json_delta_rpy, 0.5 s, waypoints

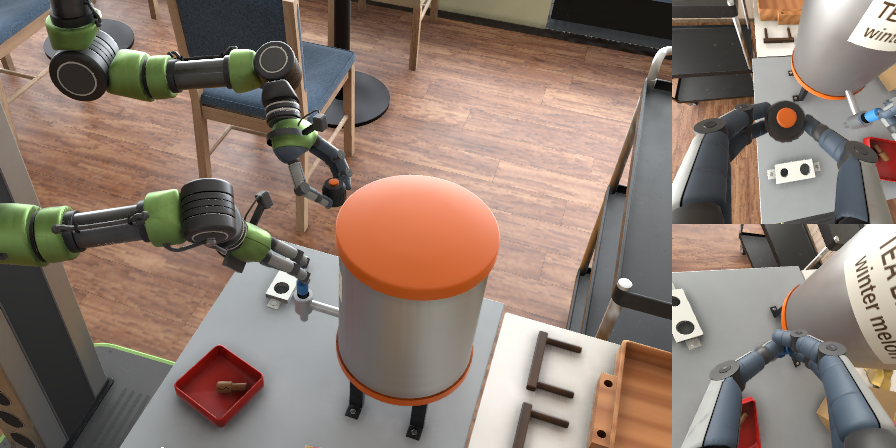R 531 25 203, 64 33 -69, 76 -35 54, 0, tips 0 -8 144, 12 -4 142, -12 12 147. L 535 191 235, 69 -18 -70, -25 -97 0, 32, tips 0 26 145, 12 -21 145, -12 -24 145. Camera 830 -702 1068, -22 68 -70, 95 31 0

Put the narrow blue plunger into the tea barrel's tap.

{"right": {"position": {"x": -0.3, "y": -0.1, "z": -33.2}, "rotation": {"roll": 0.5, "pitch": -0.7, "yaw": 0.0}, "thumb": {"thumb_x": 0.0, "thumb_y": 23.9, "thumb_z": -13.9}, "index": {"index_x": 0.0, "index_y": -12.5, "index_z": -8.2}, "middle": {"middle_x": 0.0, "middle_y": -30.6, "middle_z": -17.8}}, "left": {"position": {"x": -0.1, "y": 0.1, "z": 0.2}, "grip": 0.13, "thumb": {"thumb_x": 0.0, "thumb_y": -31.9, "thumb_z": -13.0}, "index": {"index_x": 0.0, "index_y": 22.3, "index_z": -8.5}, "middle": {"middle_x": 0.0, "middle_y": 27.6, "middle_z": -12.5}}}
